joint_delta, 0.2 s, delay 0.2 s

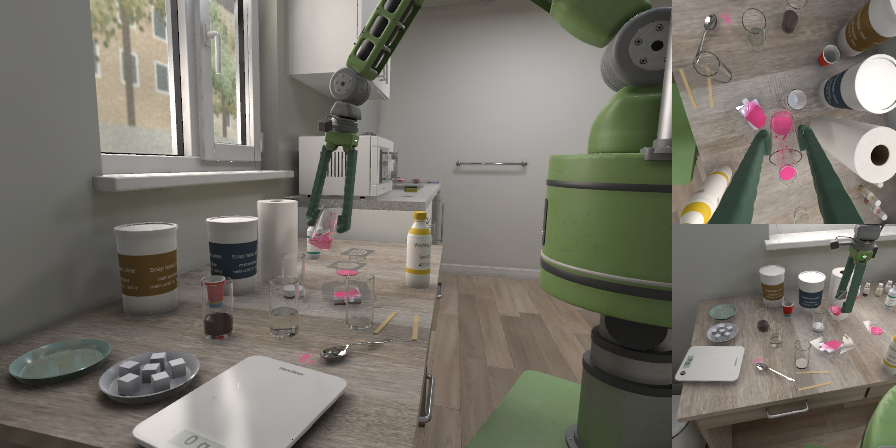R joints -16 43 102 5 25 -97, 657 181 946, 14 8 -99, 94 32 16, 57. Torso joints 94. Camera 0 940 1084, 63 -76 -14, -77 -64 1

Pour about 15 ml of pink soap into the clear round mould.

R625605368680623333491
